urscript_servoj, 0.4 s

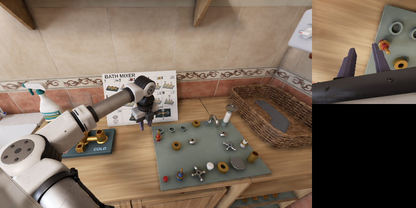R joints -92 97 84 109 85 92 101, 625 296 997, 4 6 -100, 88 -47 1, 32. Torso joints 668. Base. Head 28 37. Camera 247 41 1473, 70 37 -61, 47 -88 0
servoj([-1.6027, 1.6891, 1.4710, 1.8966, 1.4911, 1.6070, 1.7570])
rq_move(181)
set_torso([0.668])
set_base([0.000, 0.000, 0.0000])
set_head([0.4867, 0.6512])

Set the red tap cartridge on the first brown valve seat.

servoj([-1.4734, 1.6784, 1.4918, 1.8664, 1.4506, 1.6110, 1.6322])
set_base([0.000, 0.000, -0.0001])
